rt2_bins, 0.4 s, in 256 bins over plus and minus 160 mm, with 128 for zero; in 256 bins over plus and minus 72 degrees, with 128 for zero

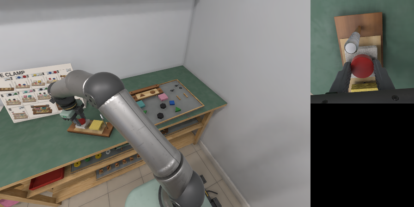R 553 346 830, 0 0 -100, 85 -52 0, 38. Base. Camera 7 118 1393, 64 -28 -72, -39 -92 0

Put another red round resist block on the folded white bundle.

0 128 128 127 128 128 128 136 128 128 128
